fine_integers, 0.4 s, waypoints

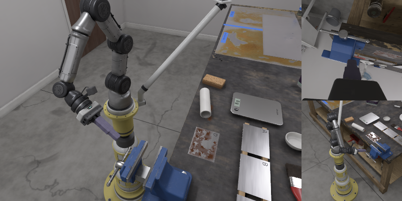R 306 -92 128, 72 51 -47, -65 74 -18, 0. Camera 758 -152 663, -70 29 -65, 38 92 0
30618,-9178,12769,-8310,18993,2602,0

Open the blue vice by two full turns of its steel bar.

30718,-9516,12156,-8505,18458,2069,0
